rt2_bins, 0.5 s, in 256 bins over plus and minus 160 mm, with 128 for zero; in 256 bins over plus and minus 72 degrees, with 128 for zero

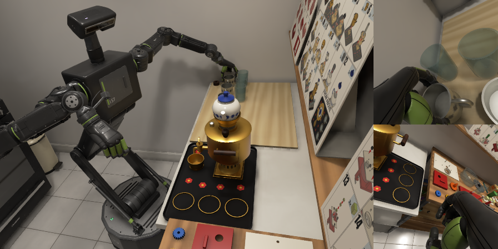R 391 -299 258, 0 0 -100, 100 0 0, 8, tips 17 31 106, 18 64 108, 7 43 74, -10 41 66, -22 39 60. L 291 726 64, 0 -1 -100, -66 -75 1, 63, tips 15 -7 125, 24 -85 126, 6 -86 125, -9 -40 61, -21 -40 55. Base. Camera 1024 -708 827, -51 65 -56, 83 55 -12

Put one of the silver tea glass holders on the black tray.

0 128 128 128 128 128 128 235 128 128 128 128 128 128 128 128 128 128 128 128 128 128 128 129 127 155 128 128 125 126 128 128 128 128 128 128 128 128 128 128 127 125 128 127 126 128 128 128
